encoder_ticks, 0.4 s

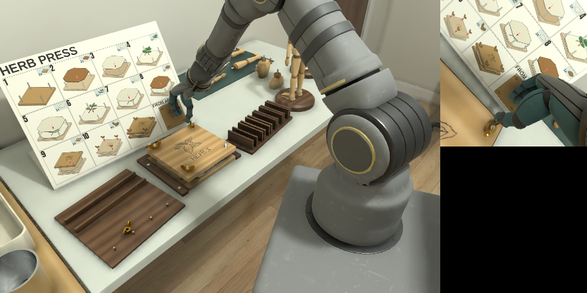R joints 33 43 -6 96 71 15 -82, 509 -284 66, 0 1 -100, 94 -34 0, 32, tips 19 16 105, 17 61 105, 3 61 105. Torso joints 578. Base. Camera 112 434 586, 30 -73 -61, -93 -36 -2
2421,2542,1982,3137,2859,2216,1116,32,19,16,105,17,61,105,3,61,105,578,0,0,2048

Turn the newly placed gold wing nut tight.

2525,2509,2084,3217,2966,2169,937,26,12,21,104,17,61,105,3,61,105,578,0,0,2048
